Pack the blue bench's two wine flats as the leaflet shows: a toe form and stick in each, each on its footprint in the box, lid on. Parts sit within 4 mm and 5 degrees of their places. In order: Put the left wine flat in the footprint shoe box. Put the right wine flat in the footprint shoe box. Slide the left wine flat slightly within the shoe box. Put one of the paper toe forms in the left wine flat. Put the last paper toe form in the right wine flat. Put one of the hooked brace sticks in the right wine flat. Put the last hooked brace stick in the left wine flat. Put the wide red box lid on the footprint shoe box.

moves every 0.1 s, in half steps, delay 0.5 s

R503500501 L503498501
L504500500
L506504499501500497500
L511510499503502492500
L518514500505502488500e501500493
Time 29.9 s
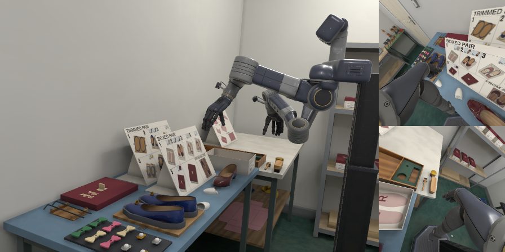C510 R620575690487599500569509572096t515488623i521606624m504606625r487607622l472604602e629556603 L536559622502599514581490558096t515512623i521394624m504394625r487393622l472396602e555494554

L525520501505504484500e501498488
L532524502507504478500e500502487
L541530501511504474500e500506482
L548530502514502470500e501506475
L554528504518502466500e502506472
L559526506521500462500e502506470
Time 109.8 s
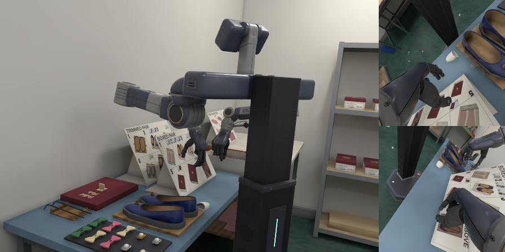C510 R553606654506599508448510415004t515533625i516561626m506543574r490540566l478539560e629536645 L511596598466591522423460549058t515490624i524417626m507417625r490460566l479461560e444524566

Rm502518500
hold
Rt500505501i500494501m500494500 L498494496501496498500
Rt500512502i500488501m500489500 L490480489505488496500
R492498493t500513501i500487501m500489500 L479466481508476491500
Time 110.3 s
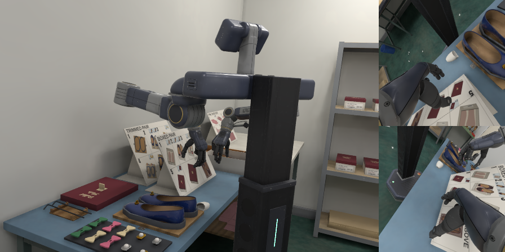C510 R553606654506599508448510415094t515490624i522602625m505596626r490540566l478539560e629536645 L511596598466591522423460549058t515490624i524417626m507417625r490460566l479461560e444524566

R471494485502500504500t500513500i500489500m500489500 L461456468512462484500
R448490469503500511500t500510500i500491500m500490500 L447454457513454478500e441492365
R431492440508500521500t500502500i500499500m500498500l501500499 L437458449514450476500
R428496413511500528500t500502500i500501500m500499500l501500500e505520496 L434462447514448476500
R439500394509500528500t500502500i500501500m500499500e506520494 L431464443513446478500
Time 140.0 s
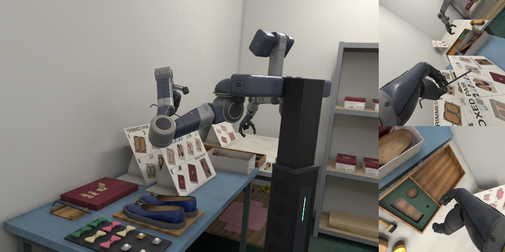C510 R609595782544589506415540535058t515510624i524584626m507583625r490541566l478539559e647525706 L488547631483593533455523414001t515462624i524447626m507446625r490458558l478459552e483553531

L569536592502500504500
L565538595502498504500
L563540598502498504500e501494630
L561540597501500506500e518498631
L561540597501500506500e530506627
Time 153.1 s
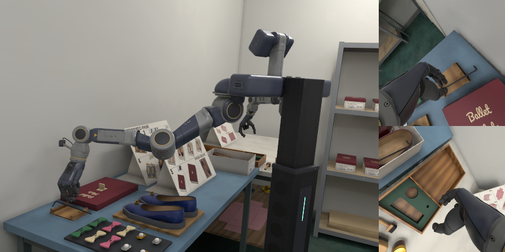C510 R609595782544589506415540535058t515510624i524584626m507583625r490541566l478539559e647525706 L402622540516594530543466584006t515464625i524443626m506442626r490460566l478461559e484567540

L503536502498500499500
L503538502
L504534501
L504526498
L503514499
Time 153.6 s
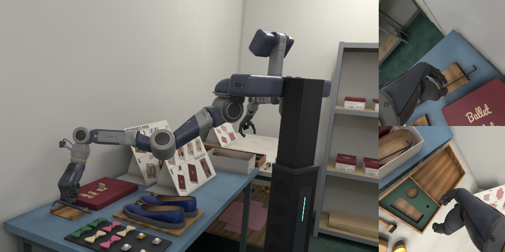C510 R609595782544589506415540535058t515510624i524584626m507583625r490541566l478539559e647525706 L402624540516594530543466584010t515466625i524441626m506440625r490460566l478461559e484567540

hold
hold
hold
Lt500493500i500505500m500505500
hold
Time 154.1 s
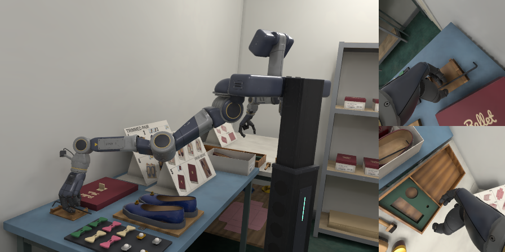C510 R609595782544589506415540535058t515510624i524584626m507583625r490541566l478539559e647525706 L402633540517594530542466584016t515469625i524438626m506438626r490460566l478461559e485569543

Li500506500m500506500
L501498498t500494500i500506500m500506500
Lt500494500i500506500m500506500
Lt500498499i499503499m500502499
Lt501493497i499503498m500502498r500500499
Lt501490496i499503498m500503497r500500497l501499497
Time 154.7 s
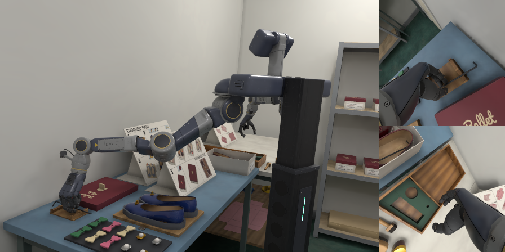C510 R609595782544589506415540535058t515510624i524584626m507583625r490541566l478539559e647525706 L402633540517594530542466584006t515463625i524442626m506442626r490460566l478461559e485570543

L503486499
L503462499i499504499m500505498r500500497
L506442506501510503500r500500497l500500498
L516432520500530507500e523510465
L529426533501548510500r500500497l500500498e536518456
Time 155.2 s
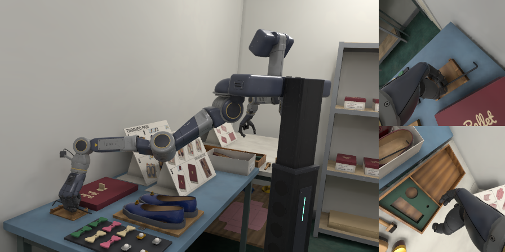C510 R609595782544589506415540535058t515510624i524584626m507583625r490541566l478539559e647525706 L402633540517594530543466584001t515462625i524446626m506445626r490460566l478461559e485569543

L539416542501558510500e538518460
L545410548503562509500r500499498l501499498e532510466
L551410554505562508500e526504471
L556410558503562507500e518498476
R501500498 L562412562503562507500r500499499l500499499e512494482
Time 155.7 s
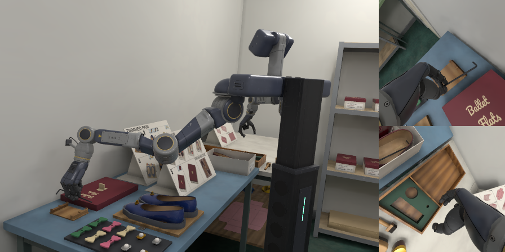C510 R609595782544589506415540535058t515510624i524584626m507583625r490541566l478539559e647526706 L404620543517595527556468577000t515461625i524446626m507446625r490460561l478460555e487570538

L567416565504560505500e505490484
L572420566505558503500
L575424568506556502500
L577428572507554500500
L581434574506552499500e481482507
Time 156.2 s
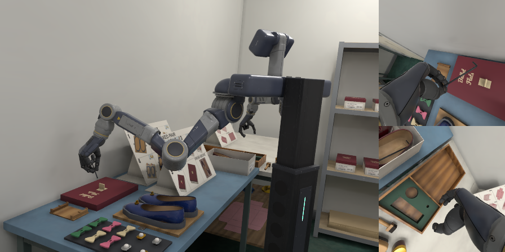C510 R609595782544589506415540535058t515510624i524584626m507583625r490541566l478539559e647526706 L418596557521596517591474533000t515461625i524446626m507446625r490459559l479459553e496573529

L584440576506550499500e478470500
L586446577506546499500e479448484
L587450578507544497500e480438480
L589454579507542497500e476436489
L591460581507540497500e472438503
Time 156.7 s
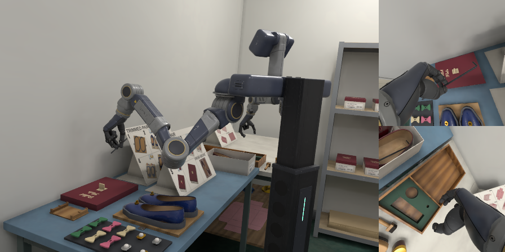C510 R609595782544589506415540535058t515510624i524584626m507583625r490541566l478539559e647526706 L438576576525597508596477482000t515461625i524446626m507446625r490458558l479458552e496571527

L591466583506538494500e468436508
L591472583506536494500e464444522
L593476584506534494500e456462545
L594478587506532494500e450474565
L592482586506530494500e452474578
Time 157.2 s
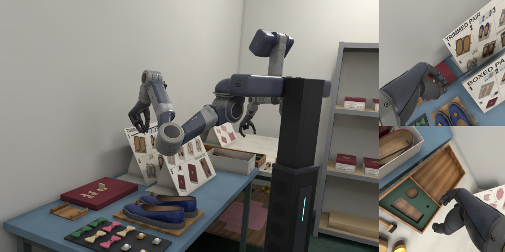C510 R609595782544589506415540535058t515510624i524584626m507583625r490541566l478539559e647526706 L462563596527596500580478444000t515461625i524446626m507446625r490458558l479458552e491558524

L592488586506528494500e455478588
L592494586507528497500e459482595
L592498586505528496500e465480601
L592500586505526496500e473478607
L590504585506524494500e485482612
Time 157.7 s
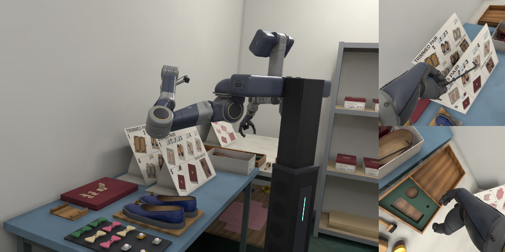C510 R609595782544589506415540535058t515510624i524584626m507583625r490541566l478539559e647526706 L487556619529595495557478421000t515461625i524446626m507446625r490458558l479458552e480545533

L590510585506522494500e492498614
L587514586505522496500e505510625
L587516586505522496500e514508619
L587522586506520494500e523506608
L585526586506518494500e530508601
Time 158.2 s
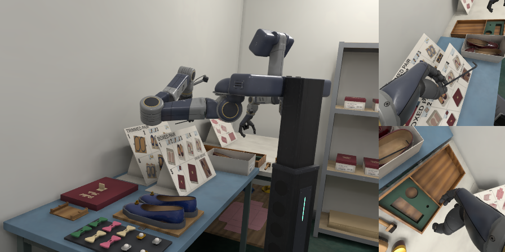C510 R609595782544589506415540535058t515510624i524584626m507583625r490541566l478539559e647525706 L512556643531595490533480408000t515461625i524446626m507446625r490458558l479458552e470538559

L583530585505518496500t502491498r499499499e538512599
L581536584505518496500e542516589
L579542585506518494500e551520586
L576546585506518494500e556524579
L574552581504518493500e560528573
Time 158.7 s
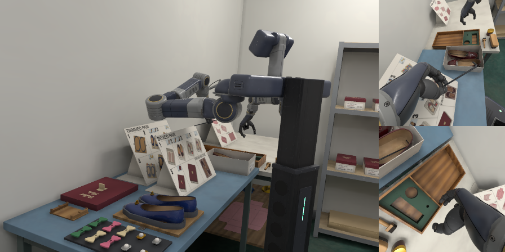C510 R610595782544589506415540535058t515510624i524584626m507583625r490541566l478539559e647526706 L537561666533594487513482402000t515461625i524446626m507446625r490458558l479458552e472538591

L570562576504520493500e562536562
L566570574507522493500e563542553
L558584561508526491500e560552539
L546596539508532488500e552564522
L535590520509532489500e542562508
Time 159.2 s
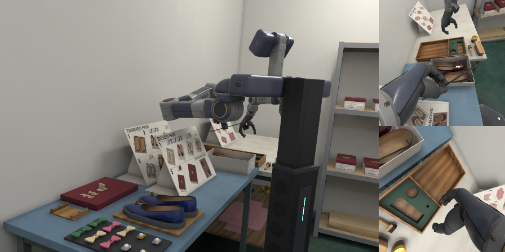C510 R610595782544589506415540535058t515510624i524584626m507583625r490541566l478539559e647525706 L559572690534593483494484401000t515461625i524446626m507446625r490457557l478458552e485542615

L524568506508526491500e532550502
L514540500506516494500e520530499
L505518496e508514498
L499504497501502498500e503504499
hold
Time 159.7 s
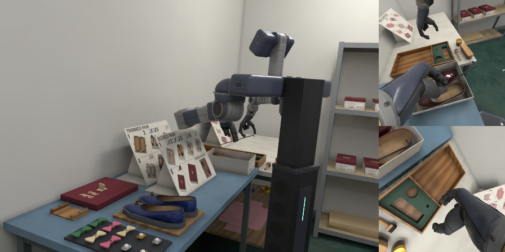C510 R610595782544589506415539535058t515510624i524584626m507583625r490541566l478539559e647525706 L576594705536590478467490406000t515461625i524446626m507446625r490457557l478458552e502554628

hold
hold
hold
hold
L497496493
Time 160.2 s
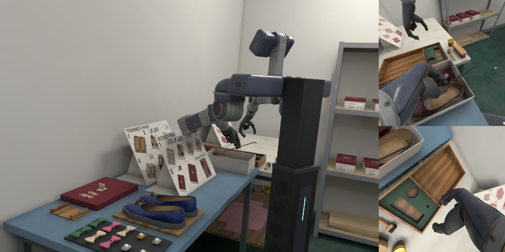C510 R610595782544589506415539535058t515510624i524584626m507583625r490541566l478539559e647525706 L579601706538590476457494410000t515461625i524446626m507446625r490457557l478458552e506561628

hold
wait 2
L497524498499500497500
L493550500500502493500
L491562499500502493500
L488564500501500496500
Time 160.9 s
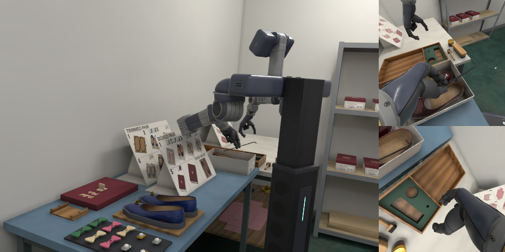C510 R610595782544589506415539535058t515510624i524584626m507583625r490541566l478539559e647525706 L579601706538590477457495410000t515461625i524446626m507446625r490457557l478458552e506561628

L487562501499500497500
L486556503t500491497m499503499e516516501
L482540505502500504500
L477524506505500508500
L474514507506500513500
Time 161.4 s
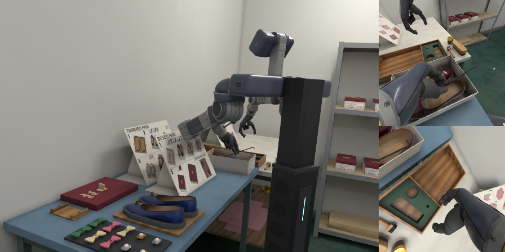C510 R610595782544589506415539535058t515510624i524584626m507583625r490541566l478539559e647525706 L577612706541588476456496410000t515461625i524446626m507446625r490457557l478458552e508567626

L475512505508500517500
L481510504509500520500
L486510503509500520500
L494512501509500523500
L500512500510498521500
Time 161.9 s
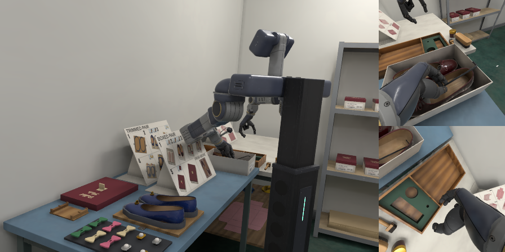C510 R610595782544589506415539535058t515510624i524584626m507583625r490541566l478539559e647525706 L573623708539589476456496410000t515460625i524446626m506445626r490457557l478458552e510571625

L502506497506500513500
hold
hold
hold
hold
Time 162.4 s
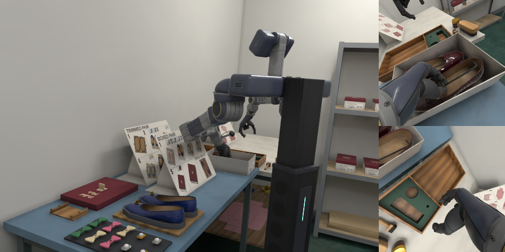C510 R610595782544589506415539535058t515510624i524584626m507583625r490541566l478539559e647525706 L568627710520597484457494410000t515460625i524446626m506445626r490457557l478458552e509569626

hold
L501500496
L501502496
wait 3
Lt501496498i500502499m500502499
L499496497t500501500i500501500m500501500
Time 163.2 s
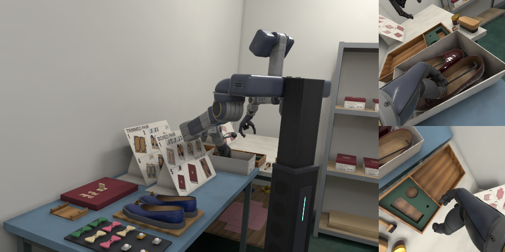C510 R610595782544589506415539535058t515510624i524584626m507583625r490541566l478539559e647525706 L568628710517598486457494410000t515460625i524446626m506445626r490457557l478458552e509568627

Lt500501500i500498500m500498500
Lt500502500i500497500m500497500
Lt500503500i500496500m500496500
hold
Lt500502500m500497500
Lm500497500
L499496497m500496501
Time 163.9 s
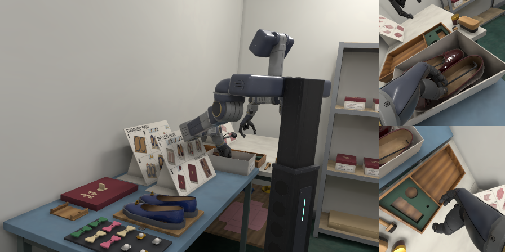C510 R610595782544589506415539535058t515510624i524584626m507583625r490541566l478539559e647525706 L568628710517598486457494410003t515462625i524445626m506445626r490457557l478458552e509568626

L501494498
L501490498
L501486498
L500478500
L500472500i500501500m500502500r500500502l500501502e496482507
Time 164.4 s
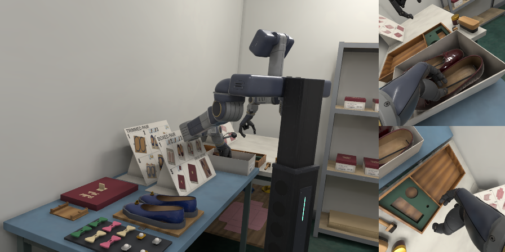C510 R610595782544589506415539535058t515510624i524584626m507583625r490541566l478539559e647525706 L568628710517598486457494410008t514465625i524441626m506442625r490457557l478458552e509568626

L500462500m500503499l501502505
L502454501t500499500m500503499r501503504
L504438505500494500500i499501499r500501503l500500503
L503420509500486500500l500500502
L500418512500472500500r500500502l500500502e490454512
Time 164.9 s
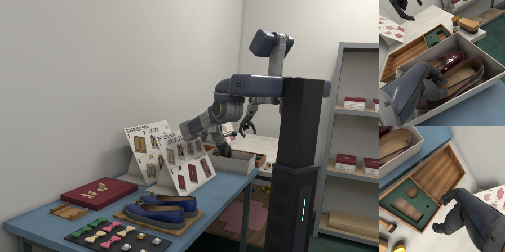C510 R610595782544589506415540535058t515510624i524584626m507583625r490541566l478539559e647525706 L568625711517598486457494410010t515465625i524441626m506439626r490457557l478458552e509567627

L492432505500454500500r500500502e484458506
L487446498500442500500r500500502e484466502
L486456496500438500500r500500502e492470505
L487460494500438500500r500500502l501501501e502470511
L487464494500440500500e508474513
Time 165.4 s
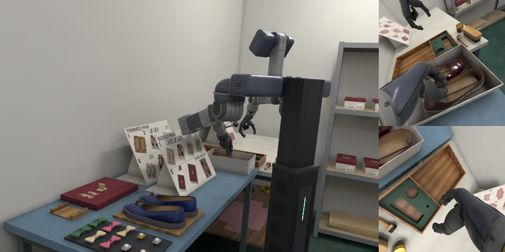C510 R610595782544589506415540535058t515510624i524584626m507583625r490541566l478539559e647525706 L569611713517598487461494408007t515464625i524443625m506442626r490459562l478460557e507560629

L489468495500448500500e513480513
L493476496500462500500r500501501e514488511
L496486495500476500500e512490510
L498494496
hold
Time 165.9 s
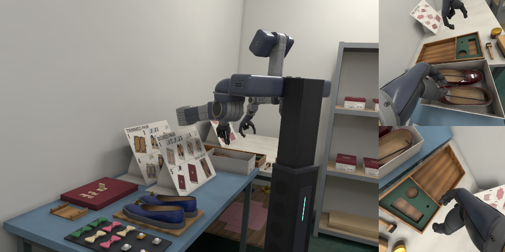C510 R610595782544589506415540535058t515510624i524584626m507583625r490541566l478539559e647525706 L566596714521598497512494401007t515464625i523443625m506442626r490459565l479460559e503550631

hold
hold
L479488484t500507500i500493501m500494500
L455472471500498500500
L432454458502496501500i500494500
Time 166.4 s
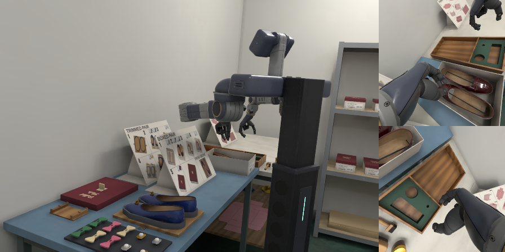C510 R610595782544589506415539535058t515510624i524584626m507583625r490541566l478539559e647525706 L564591714521598504542495409007t515464625i523443625m506442626r490460566l479461560e506546633

L417440448503494502500e436476451
L411432442504490505500e435464446
L413426443505486508500
L414426442506480509500
L412430441508476510500e457468446
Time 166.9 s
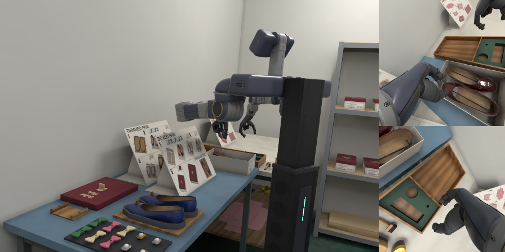C510 R610595782544589506415539535058t515510624i524584626m507583625r490541566l478539559e647525706 L558587710521598504543495410018t515470625i523437626m506437625r490460566l479461560e501546630

L408440436508470513500e458468439
L403452432508466513500e464472438
L398466429508462513500e464476431
L398482426507460512500
L398496426506458509500
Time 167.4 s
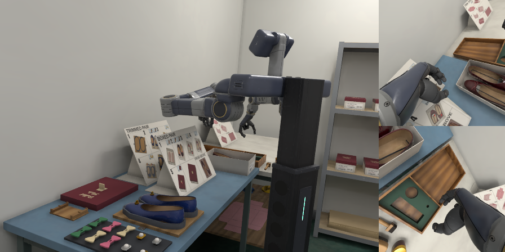C510 R610595782544589506415540535058t515510624i524584626m507583625r490541566l478539559e647525706 L533568696514598513555503416020t515471625i523436625m506436626r490460566l479461560e485538616

L398510426505458508500e476510430
L399520425504458505500e480508425
L402528424501458503500e485516424
L405534422500458500500e490522427
L408538421498458499500e496522433
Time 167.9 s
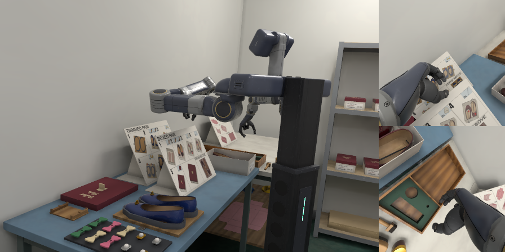C510 R610595782544589506415539535058t515510624i524584626m507583625r490541566l478539559e647525706 L505559678497597523578516440020t515471625i523436625m506436626r490460566l479461560e475532598

L410542422497460498500e499526432
L410544422498460496500e503524433
L414548420497458493500e506522439
L418548418497458493500e510526444
L419548416495458492500e512526453
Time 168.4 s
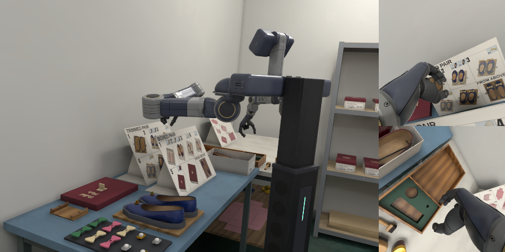C510 R610595782544589506415539535058t515510624i524584626m507583625r490541566l478539559e647525706 L478566658486597521595519475020t515471625i523436625m506436626r490460566l479461560e470536577

L420550414495458492500e513522458
L422552414495456492500e512522463
L426552412495456492500e512522470
L429552411498454492500e512522474
L433554409498452492500e512524482
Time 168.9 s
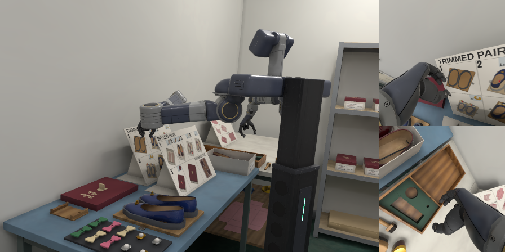C510 R609595782544589506415539535058t515510624i524584626m507583625r490541566l478539559e647525706 L454579636485598513598514513020t515471625i523436625m506436626r490460566l479461560e471543558

L436558408499450494500e511526486
L440562409499448497500e509524494
L446566415501446498500
L452568423502448501500
L465560444501460503500
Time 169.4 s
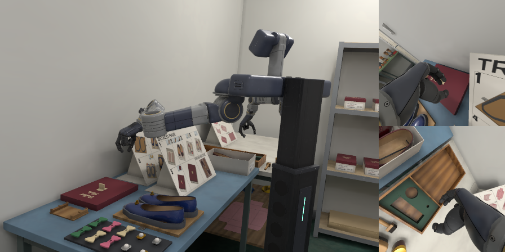C510 R609595782544589506415540535058t515510624i524584626m507583625r490541566l478539559e647526706 L433594612490599504585507552020t515471625i523436625m506436626r490460566l479461560e475549547

L480544465501472503500
L492522483501484503500
hold
hold
hold
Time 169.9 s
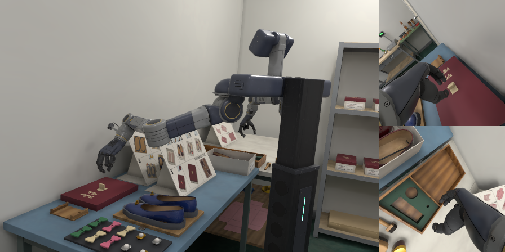C510 R609595782544589506415540535058t515510624i524584626m507583625r490541566l478539559e647525706 L417612589492600500551504586020t515471625i523436625m506436626r490460566l479461560e477557546

hold
hold
L501498503
hold
L502498501
hold
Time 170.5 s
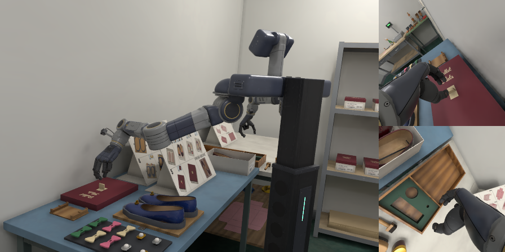C510 R609595782544589506415540535058t515510624i524584626m507583625r490541566l478539559e647525706 L415616586490600499542505591020t515471625i523436625m506436626r490460566l479461560e478560548

hold
L504516498
L504534498e504512505
L502542497e503512507
L501538498502502501500e503512507
L501530498
L502520497500500500500
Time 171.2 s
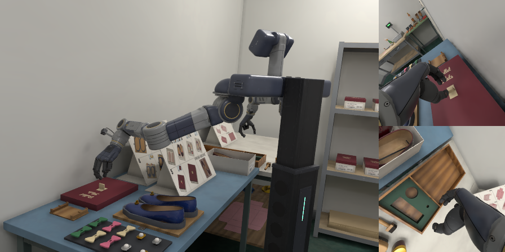C510 R609595782544589506415540535058t515510624i524584626m507583625r490541566l478539559e647525706 L415616587490600499542505591020t515471625i523436625m506436626r490460566l479461560e478560548

L504510498
hold
hold
hold
hold
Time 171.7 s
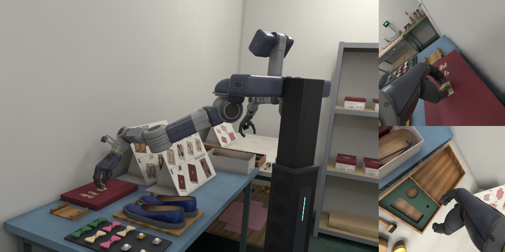C510 R609595782544589506415540535058t515510624i524584626m507583625r490541566l478539559e647525706 L415626587490600500543504590020t515471625i523436625m506436626r490460566l479461560e479563549

Lt500494499i500503500m500505499
Lt500493499i500504500
Lt500493500i500504500m500505500
Li500505500m500504500
Lt500497500i500505500m500504500
Lt500495500i500505500m500505500
Lt500495500i500505500m500504500
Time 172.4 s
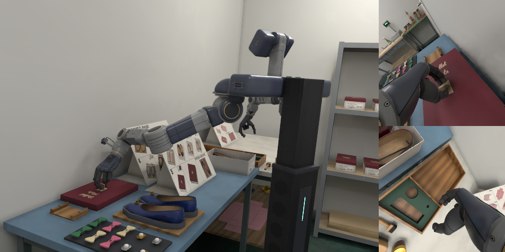C510 R609595782544589506415540535058t515510624i524584626m507583625r490541566l478539559e647525706 L416627587490600500543504590016t515469624i523437625m506438625r490460566l479461560e479564549

Lt500500499i500505500m501500500
Lt501496498i500501499m500501499
Lt501492497i499502498m500503498r500499498l500499498
L500498500i499501499r500500497l500500497
L500480500
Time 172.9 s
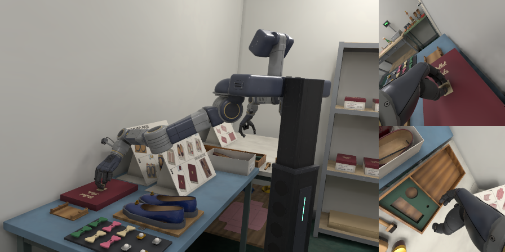C510 R609595782544589506415540535058t515510624i524584626m507583625r490541566l478539559e647525706 L416627587490600500543504590004t515463625i524444625m506444625r490460566l479461560e479564549

L502460497t500494498i500503499r500500497l500500497
L507444485500506500500r500500497
L513434477500512500500l501499498
L516426472500514500500i499503499r500499498l501499498e506464451
L516426472501516498500
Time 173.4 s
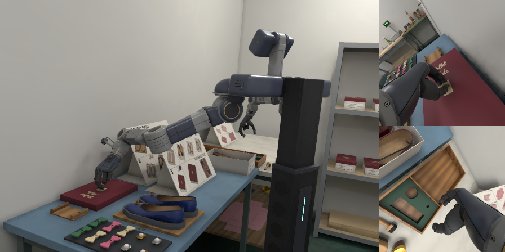C510 R609595782544589506415540535058t515510624i524584626m507583625r490541566l478539559e647525706 L416627587491600500543504590002t515462624i524444625m506444625r490460564l479461558e479564550

L514442475501514498500
L509460482500510500500
L504478491
hold
hold
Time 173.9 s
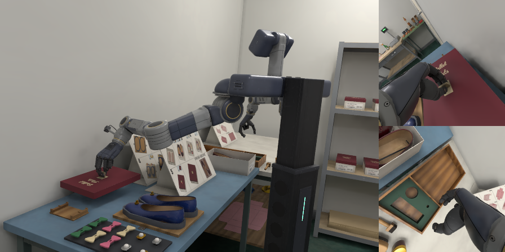C510 R609595782544589506415540535058t515510624i524584626m507583625r490541566l478539559e647525706 L418610582490600501551504586002t515462624i524444625m506444625r490460560l479460554e480558541

hold
hold
hold
L504498498
hold
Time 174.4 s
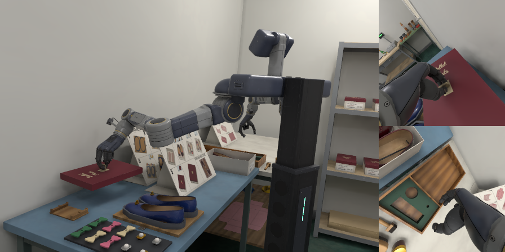C510 R609595782544589506415540535058t515510624i524584626m507583625r490541566l478539559e647526706 L419603579491600501556504583002t515462624i524444625m506444625r490459560l479460554e482554535

hold
Lr500499499l500500499
hold
hold
L507474490500506500500
